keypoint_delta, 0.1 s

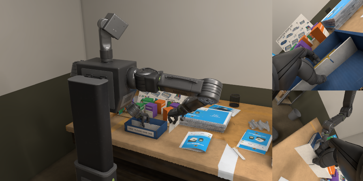R 200 691 1383, 8 94 34, -84 -12 53, 0, tips 12 34 104, 20 45 105, 5 46 105, -9 36 47, -18 35 43. L 41 820 1634, 11 98 16, -53 20 -83, 39, tips 13 -13 104, 20 -65 106, 5 -66 105, -9 -34 55, -18 -33 50. Base. Camera 1672, -1 33 95, 100 3 0

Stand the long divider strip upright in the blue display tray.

R500500500500500500500500500t500510496i499495498m500496498r500500500l501500500 L499485500498501495503499503t500500500i500500500m500500500r500500499l500500499 B500500500
